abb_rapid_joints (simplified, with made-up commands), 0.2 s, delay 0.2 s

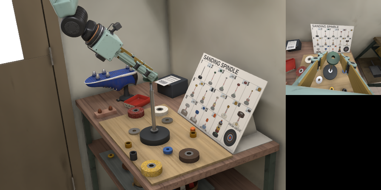R joints -31 39 121 -117 34 -26, 829 285 305, 72 -15 -68, -20 -98 0, 58. Torso joints 230. Camera 225 -1036 858, 36 84 -41, 90 -43 -8
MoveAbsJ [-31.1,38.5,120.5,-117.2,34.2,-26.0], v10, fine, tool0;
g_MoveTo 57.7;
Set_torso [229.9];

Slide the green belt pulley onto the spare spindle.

MoveAbsJ [-31.0,40.3,120.9,-120.3,35.2,-22.5], v100, fine, tool0;
g_MoveTo 54.5;
